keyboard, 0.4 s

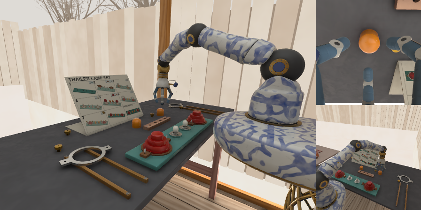R 36 228 1044, 1 100 -1, -90 0 -45, 63, tips 0 -40 146, 34 19 146, -34 19 146. Base. Camera 319, 1 23 97, 100 -3 0

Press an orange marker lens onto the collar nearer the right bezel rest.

> a2 w1
